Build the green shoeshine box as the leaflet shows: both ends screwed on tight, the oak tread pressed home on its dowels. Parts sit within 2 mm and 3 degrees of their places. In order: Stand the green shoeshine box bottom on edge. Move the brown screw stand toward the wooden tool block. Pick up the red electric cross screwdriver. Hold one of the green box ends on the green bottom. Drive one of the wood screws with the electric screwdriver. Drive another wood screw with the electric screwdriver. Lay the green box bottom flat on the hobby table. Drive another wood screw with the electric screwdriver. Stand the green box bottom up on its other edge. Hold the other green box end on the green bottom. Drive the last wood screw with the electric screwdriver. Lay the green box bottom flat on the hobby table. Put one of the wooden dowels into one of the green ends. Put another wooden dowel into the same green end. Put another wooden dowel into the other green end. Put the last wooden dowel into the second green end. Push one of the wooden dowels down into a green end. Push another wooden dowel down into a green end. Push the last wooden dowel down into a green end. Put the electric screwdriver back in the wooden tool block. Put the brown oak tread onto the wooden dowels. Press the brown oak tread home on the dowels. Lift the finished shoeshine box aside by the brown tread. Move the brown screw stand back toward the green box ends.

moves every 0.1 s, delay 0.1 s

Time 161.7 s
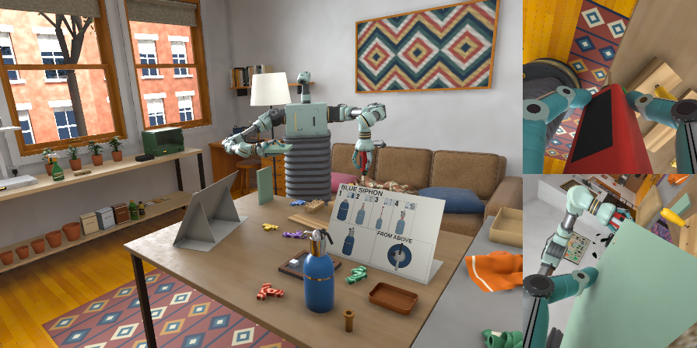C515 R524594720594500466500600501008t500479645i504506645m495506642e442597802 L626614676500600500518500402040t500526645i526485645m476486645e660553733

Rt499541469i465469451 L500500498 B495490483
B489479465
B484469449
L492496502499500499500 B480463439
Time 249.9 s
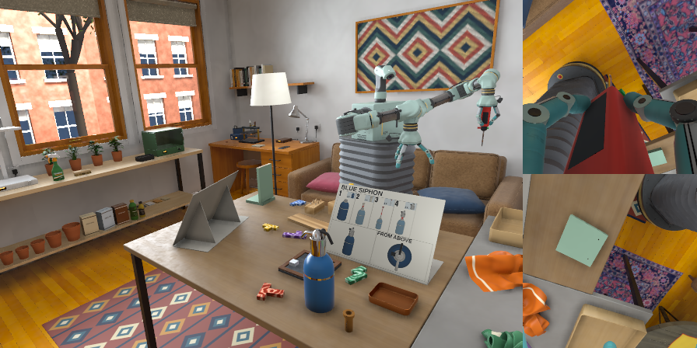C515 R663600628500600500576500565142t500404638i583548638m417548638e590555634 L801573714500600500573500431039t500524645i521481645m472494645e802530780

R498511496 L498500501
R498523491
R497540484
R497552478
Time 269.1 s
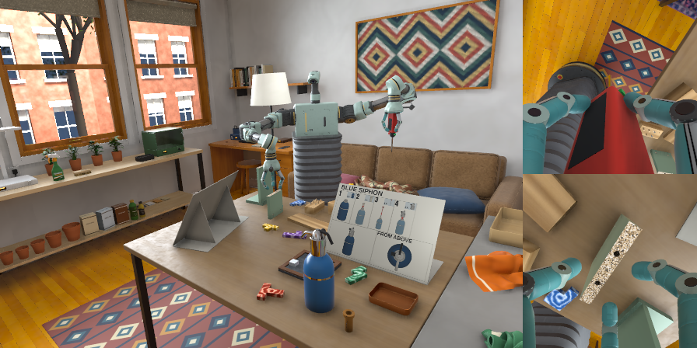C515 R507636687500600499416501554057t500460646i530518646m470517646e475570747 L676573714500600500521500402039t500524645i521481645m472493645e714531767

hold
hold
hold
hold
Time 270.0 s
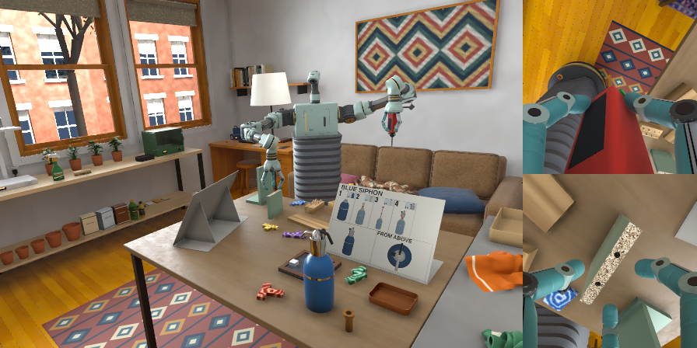C515 R507636686500600500416500554059t500462646i533518646m468519646e475570747 L676573714500600500521500402039t500524645i521481645m472493645e714531767

hold
R497512501
R496524503500501500500t500504500i497499500m503498500
R496535504m504498500
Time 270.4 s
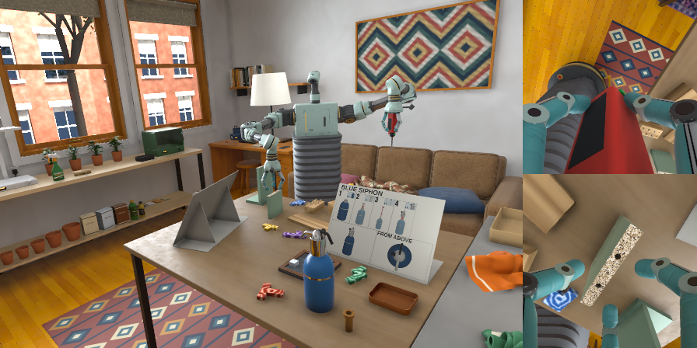C515 R507638686500600500416500555058t500463646i532518646m468519646e475571747 L676573714500600500521500402039t500524645i521481645m472493645e714531767

R497540503t500504500i496498500
R498542501t500504499i495497499m505497499
R498543500t500501500i499499500m501499500
R499541499t500505499i494496499m507496499
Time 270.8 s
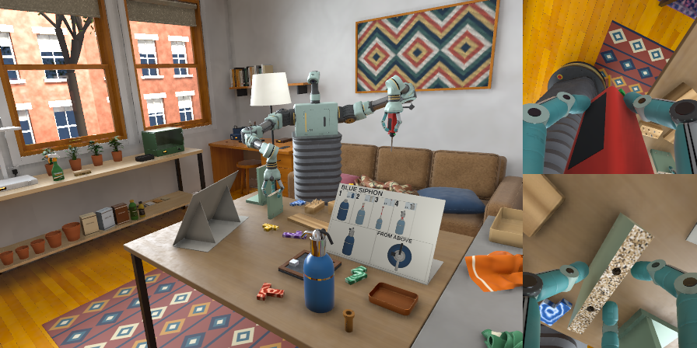C515 R507651687500600500417500555048t500468646i528516646m473516646e477578748 L676573714500600500521500402039t500524645i521481645m472493645e714531766

R499538499t500499501i501501501m499500501
R499534498m498501501
R499531498i503502501
R499524498
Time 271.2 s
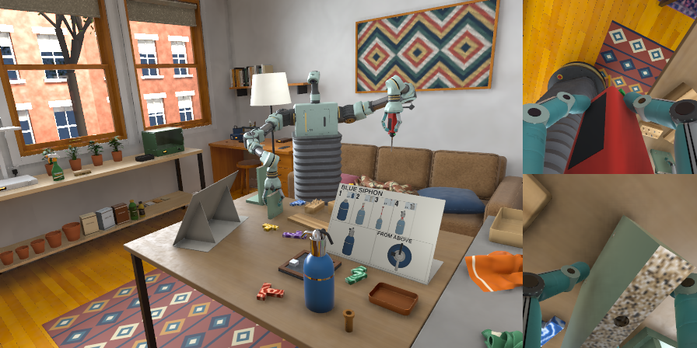C515 R507663687500600500417500555049t500467647i528516646m472516647e479585748 L676573714500600500521500402039t500524645i521481645m472493645e714531767

R498517499
hold
R499505499
hold
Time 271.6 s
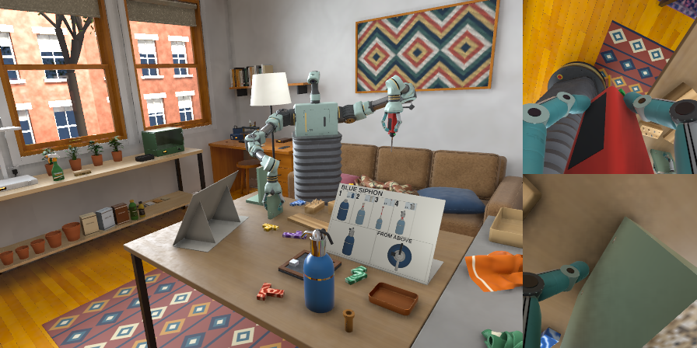C515 R506667688500600500417500555050t500467647i528517646m472516647e480587748 L676573714500600500521500402039t500524645i521481645m472493645e714531767

Rt500505500i497498500m504498500
Ri496498500m505497500
Rt500505500i496498500
Rt500505500i496498500m505497500
Rt500505500i496497500m505497500
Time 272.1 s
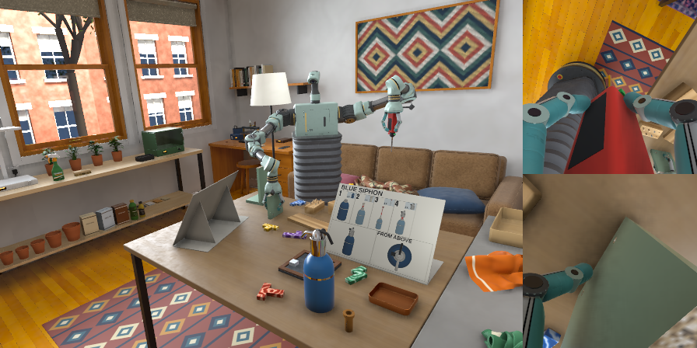C515 R507667688500600500417500555040t500472647i525515646m476514647e480587748 L676573714500600500521500402039t500524645i521481645m472493645e714531766

Rt500505500i496497500m505497500
Rt500505500i496497500m505497500
Rt500501500i496498500m505497500
Rt500499500i496498500m505497500
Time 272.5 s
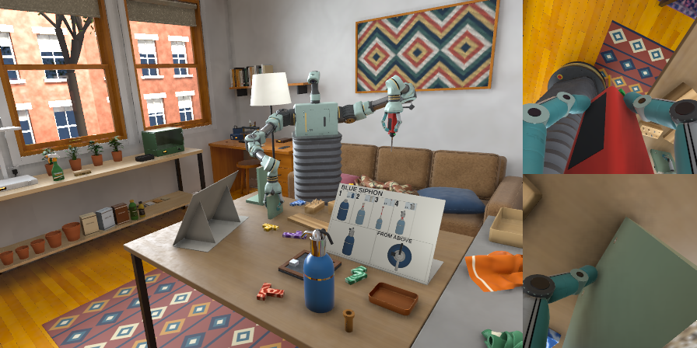C515 R507667688500600500417500555028t500478647i520511647m482511647e480587748 L676573714500600500521500402039t500524645i521481645m472493645e714531766

Ri496498500m500500499
Ri496498500
Ri496498500m498501500
Ri496497500
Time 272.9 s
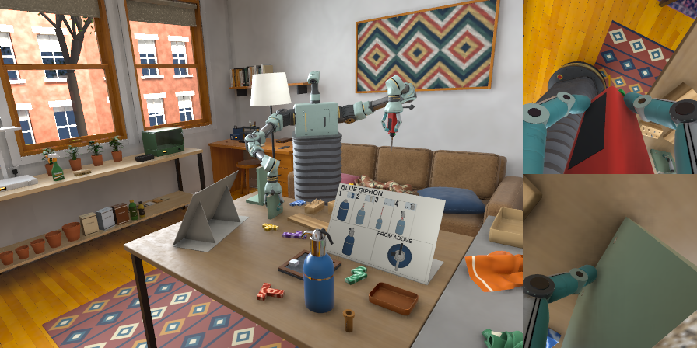C515 R507667688500600500417500555025t500476647i516509647m484510646e480587748 L676573714500600500521500402039t500524645i521481645m472493645e714531766

Ri496497500
Ri495497500
Ri495497500
Ri494496499
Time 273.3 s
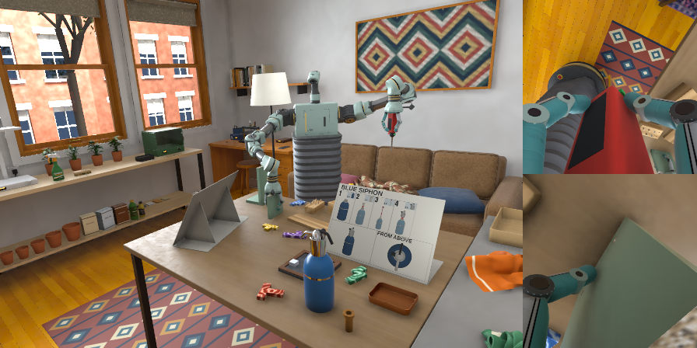C515 R507667688500600500417500555023t500476647i512508648m482510647e480587748 L676573714500600500521500402039t500524645i521481645m472493645e714531766

Ri494496499
Ri494495499
Rt500506498i494495496m505497498
Rt500513495i488491491m513492493
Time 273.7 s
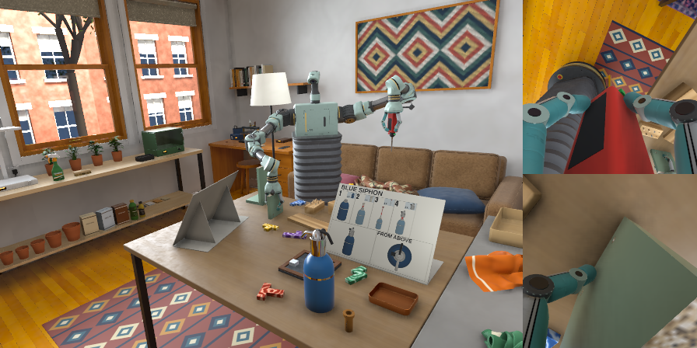C515 R507667688500600500417500555021t500475647i508506648m483510647e480587748 L676573714500600500521500402039t500524645i521481645m472493645e714531766

Rt500519491i481487485m520488488
Rt500519491i481486484m517490489
R499501498t500519491i483485486m511492493
Ri484485487m513492492
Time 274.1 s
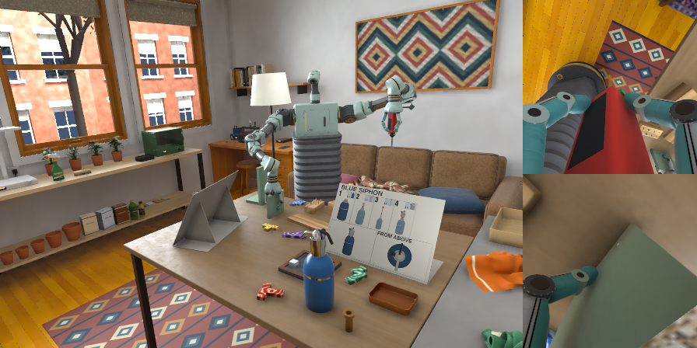C515 R507667688500600500417500555010t500478646i503507645m492506642e481587748 L676573714500600500521500402039t500524645i521481645m472493645e714531767

Ri485485487
hold
hold
hold
R499494498t500523489i481482482m517489488 L496504495
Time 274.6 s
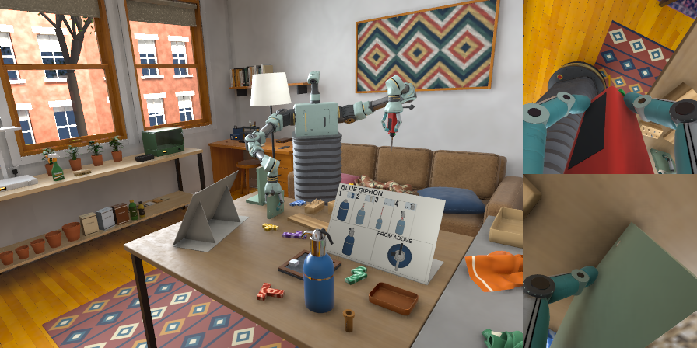C515 R507667687500600500417500555010t500478646i503506645m492506643e481587748 L676573714500600500521500402039t500524645i521481645m472493645e714531767

R499487499500500499500t500535477i468475463m530482471 L493509491
R501475500499500497500t500541469i463472449m536478459 L490517484
R505465502498499494500i463472448m536478458 L487522479500499500500
R512457505496497485500t500540470i462473447 L485526476
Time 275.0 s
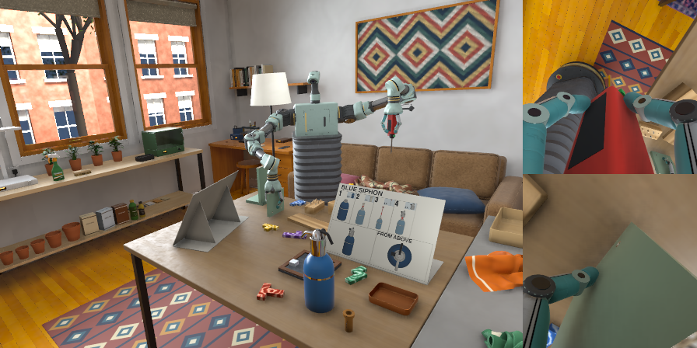C515 R507662688501600499417501555009t500479645i502507645m493506642e477584749 L674577711500600500521500402039t500524645i521481645m472493645e712532763

R518452508493495476500 L484526475499499499500
R523450512490494469500 L485527476499499499500
R526448514489493467500 L484527476
R527448514487493466500 L485527476499499500500
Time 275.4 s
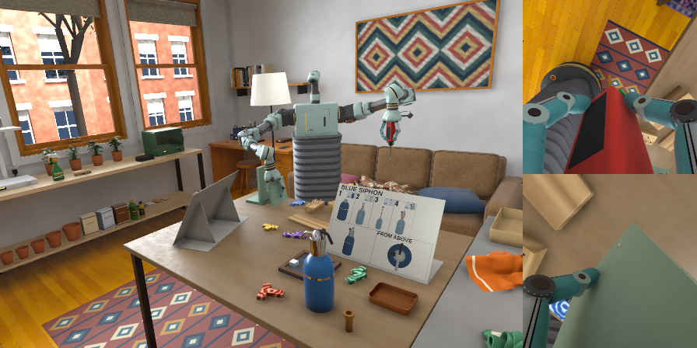C515 R514646691527596492417527550009t500480645i502507645m493507642e466581758 L670586703501600500522500403039t500524645i521481645m472493645e708536756

R528448513487493466500e474511538 L484527475
R528449513486494466500 L485527474499499500500
R528449513486494466500 L484527475
R528449513485495467500 L485527475500499500500
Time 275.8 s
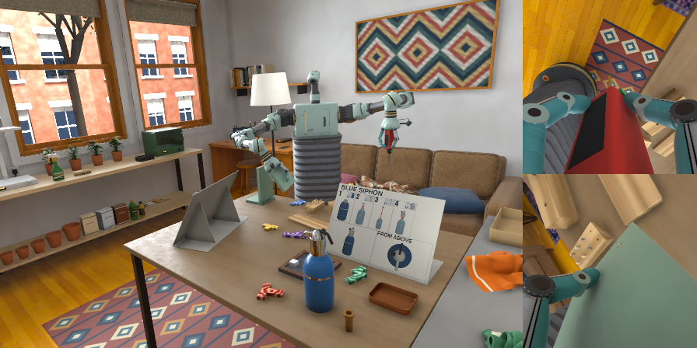C515 R525628696561577483431563537009t500480645i502508645m493507642e459585769 L665595695501600499523499403039t500524645i521481645m472493645e703540749

R529449513484495467500 L485527475500498500500
R529449513484496467500t500539472 L485528475
R529450513484496467500 L484528475499499499500
R529451513484497467500 L484527475499499499500
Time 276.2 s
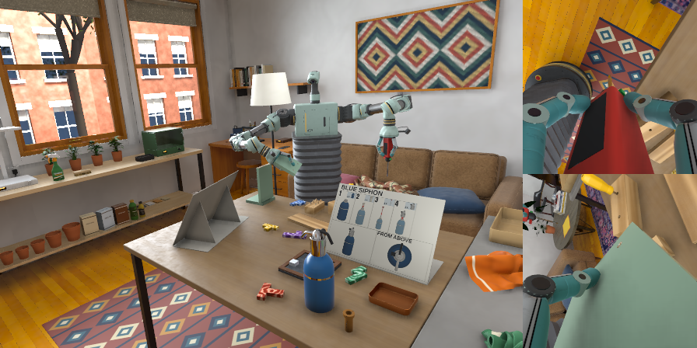C515 R536610700586546477458589521009t500480645i502508645m493507642e456592777 L661604687501600500525500403039t500524645i521481645m472493645e697544742

R529452513484498468500 L485526475
R525459511486499472500 L487523479
R519468508489500478500i462472446 L490518483
R511481504493500486500 L493511490
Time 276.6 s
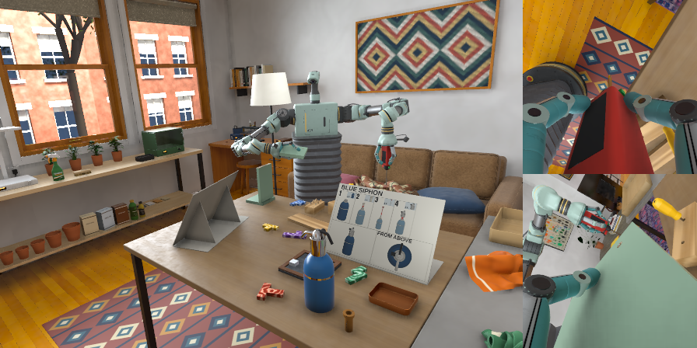C515 R546593705596510474491600504009t500480645i502508645m493507642e460603781 L656612679502600499526499403039t500524645i521481645m472493645e691549736

hold
hold
L499500498
hold
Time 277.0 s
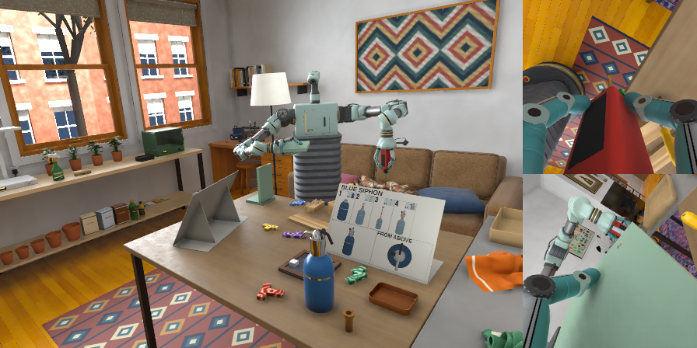C515 R548589706597500474500600500009t500480645i502508645m493507642e461606782 L655614678502600499526498403039t500524645i521481645m472493645e690550735

hold
Rt500538473i462472445
hold
hold
R498501499i463472447
hold
L499500499500499500500
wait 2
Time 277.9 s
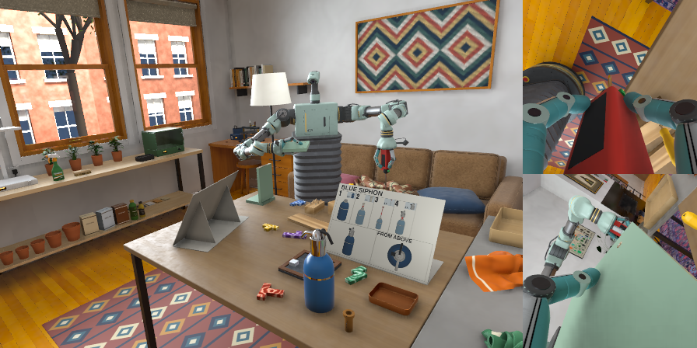C515 R548589706597500474500600500009t500480645i502508645m493507642e461606782 L655614678502600499526498403039t500524645i521481645m472493645e690550735

hold
B499497496
B495489485
B488477468
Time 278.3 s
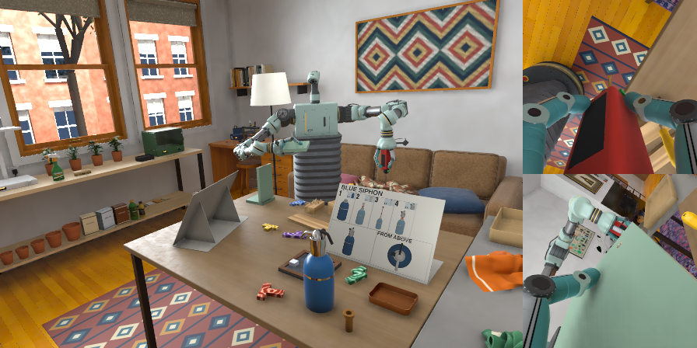C515 R547589706596500474500600500009t500480645i502508645m493507642e459606785 L654615677501600499526498403039t500524645i521481645m472493645e687550735

R494502500 B482465452
Ri462472446 B478456439
B474450432
B471449430
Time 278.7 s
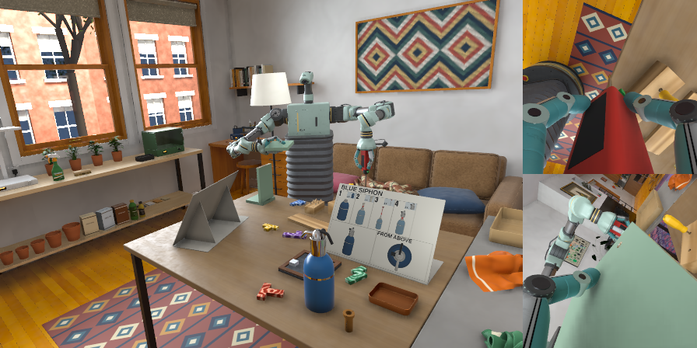C515 R513589723591499459501600500009t500480645i502508645m493507642e438606816 L616614679501600498511498401039t500524645i521481645m472493645e654550729

L504501498500500500500 B471451432
B474455437
B479462446
B484472460
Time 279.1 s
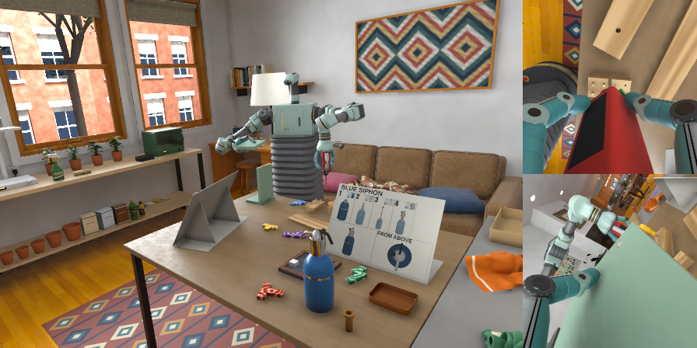C515 R477589753582499443500600500009t500480645i502508645m493507642e422606855 L569614689502600498492498400039t500524645i521481645m472493645e618550731

B491483477
Rt500538474i462472445
hold
Ri463472447
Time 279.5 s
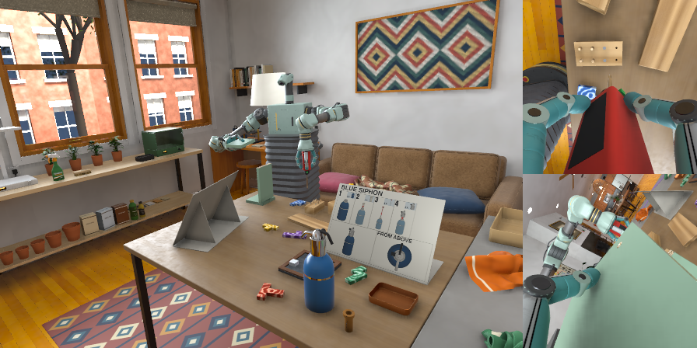C515 R467590762578500438500600500009t500480645i502508645m493507642e419606863 L555614693502600498486498401039t500524645i521481645m472493645e610551732

hold
hold
hold
hold
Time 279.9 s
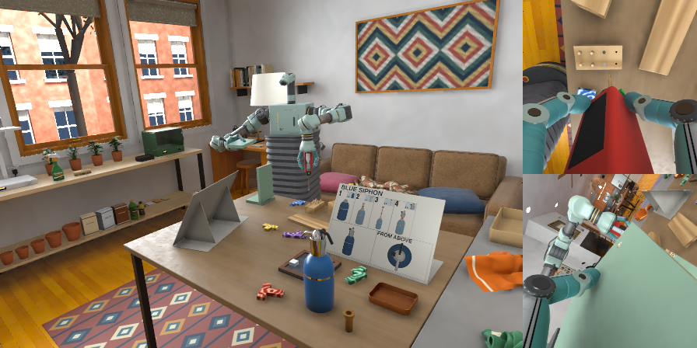C515 R468589761579500438500600500009t500480645i502508645m493507642e419606864 L556614693501600498486498401039t500524645i521481645m472493645e610550732

Ri462472446
R500501497
hold
Ri463472447
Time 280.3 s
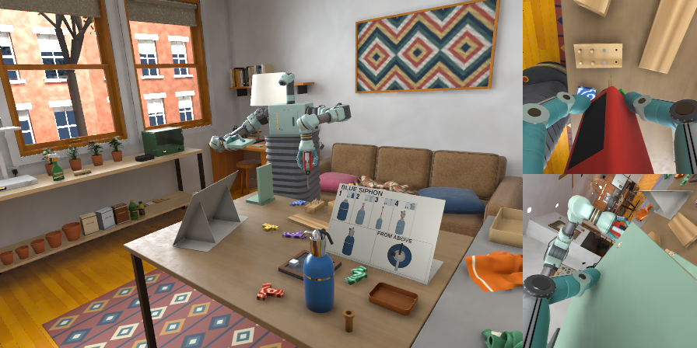C515 R468589761579500438500600500009t500480645i502508645m493507642e419606864 L556614693501600498486498401039t500524645i521481645m472493645e610550732

hold
hold
R502510498i462472446 L500504499
R505521496 L501509499
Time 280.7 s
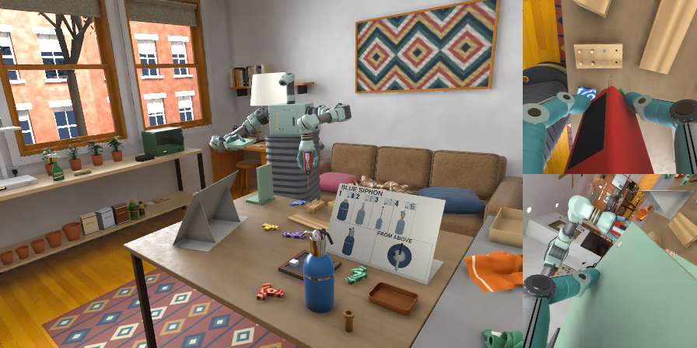C515 R468589762579500438500600500009t500480645i502508645m493507642e419606864 L556614693501600498486498401039t500524645i521481645m472493645e610550732

R510536493 L503517500
R512546492i463472447 L504521500
R514552491500499500500 L504525500
R515554491i462472446 L504524500500499500500
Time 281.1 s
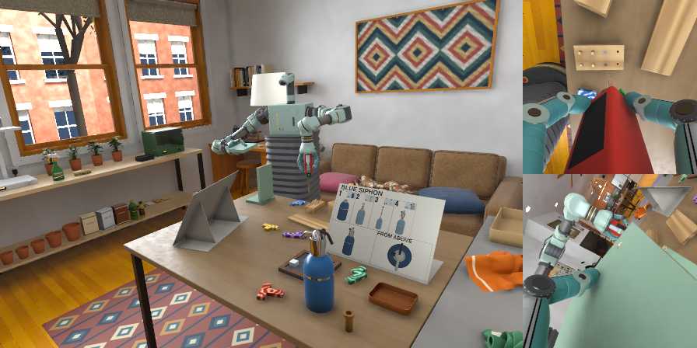C515 R471600760579500438500600500009t500480645i502508645m493507642e424613863 L557619693501600498486498401039t500524645i521481645m472493645e611554732

R513548492 L503521501
R510538494t500537474 L502517500
R506524496t500538474i463472447 L501511500
hold
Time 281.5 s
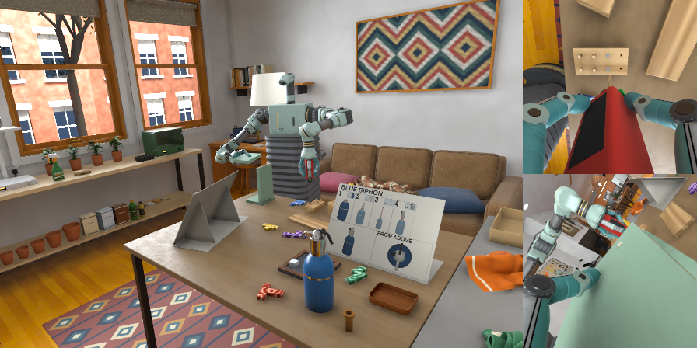C515 R475615758579499439501600500009t500480645i502508645m493507642e429620862 L558626694501600498487498401039t500524645i521481645m472493645e612557732

Ri462472446
Rt500537474
L499500498
Rt500538474i463472447
hold
Ri462472446
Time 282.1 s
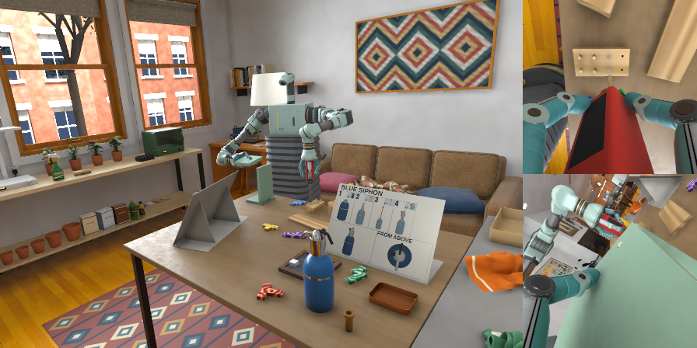C515 R476616758579500439500600500009t500480645i502508645m493507642e429620862 L558627694501600498487498401039t500524645i521481645m472493645e612557732

R499501498
Rt500537475 L500501498
Rt500538474i463472447
hold
Ri462472446
Rt500537475
Ri462472445
Rt500538474i463472447 L499503499
L499509499
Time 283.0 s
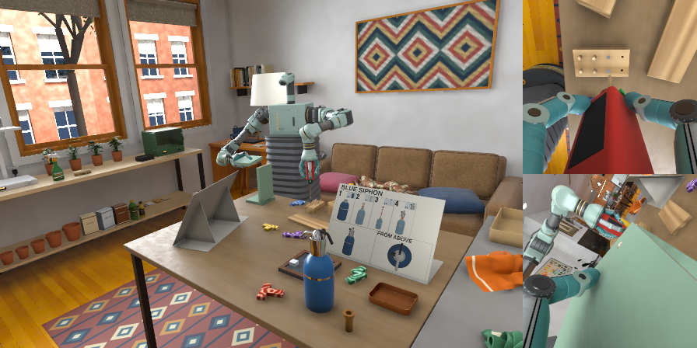C515 R476616757579500439500600500009t500480645i502508645m493507642e429620861 L558627694501600498487498401039t500524645i521481645m472493645e613557732

L499514500501500499500
Rt500537475i462472445 L499516500
L499513499
Rt500538474i463472447
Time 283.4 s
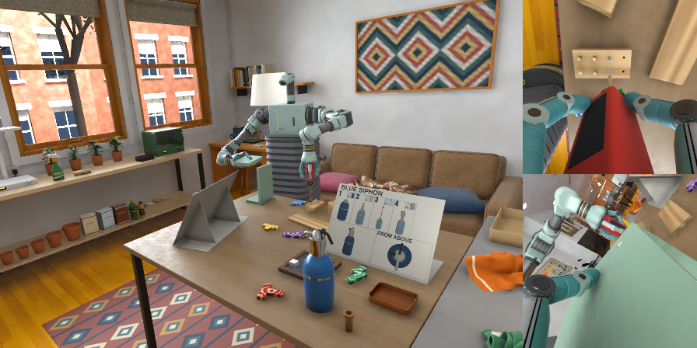C515 R476616757579500439500600500009t500480645i502508645m493507642e429620861 L558631694502600499487499401039t500524645i521481645m472493645e612560732

hold
L499501499
Rt500537475i462472445
hold
Rt500538474i463472447
L499503498
L499504498
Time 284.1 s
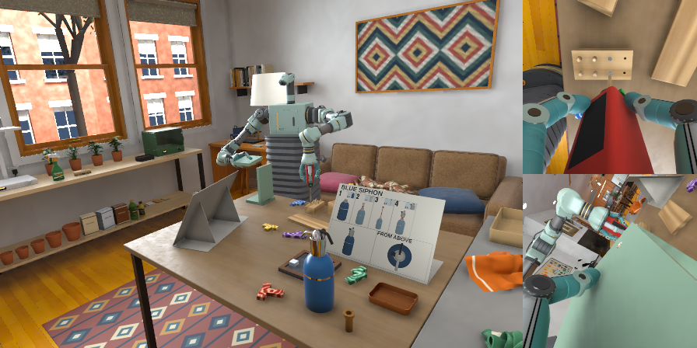C515 R476616757579500439500600500009t500480645i502508645m493507642e429620861 L558632694502600499487499401039t500524645i521481645m472494645e612560732

Rt500537475i462472445 L499506498
L499506499
Rt500538474i463472447 L499507499
L500507499
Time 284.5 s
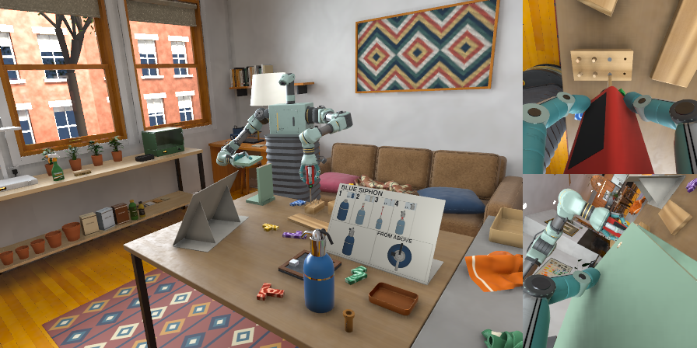C515 R476616757579500439500600500009t500480645i502508645m493507642e429620861 L558634694502600499487499401039t500524645i521481645m472494645e612561732

hold
Rt500537475i462472445 L500506498
hold
Rt500538474i463472447
